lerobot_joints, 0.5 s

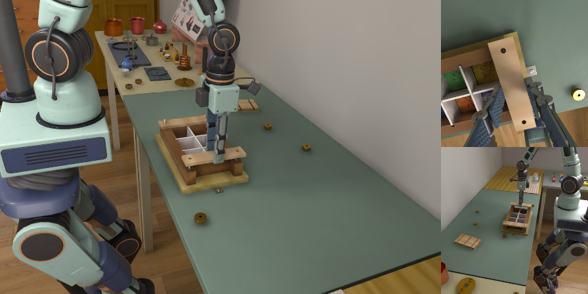R joints 24 16 5 134 -3 30 -17, 344 -115 97, -1 0 -100, 0 -100 0, 37. Torso joints 372. Base. Camera 39 -813 564, 36 78 -51, 92 -38 6
{"j1.pos": 24.2, "j2.pos": 16.0, "j3.pos": 4.7, "j4.pos": 134.3, "j5.pos": -3.0, "j6.pos": 30.1, "j7.pos": -17.4, "grip.pos": 27, "t1.pos": 372.5, "forward.pos": 0.0, "left.pos": 0.0, "turn_left.pos": 0.0}

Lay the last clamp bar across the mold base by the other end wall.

{"j1.pos": 23.8, "j2.pos": 18.5, "j3.pos": 4.3, "j4.pos": 134.8, "j5.pos": -3.4, "j6.pos": 27.1, "j7.pos": -16.9, "grip.pos": 0, "t1.pos": 372.5, "forward.pos": 0.0, "left.pos": 0.0, "turn_left.pos": 0.0}
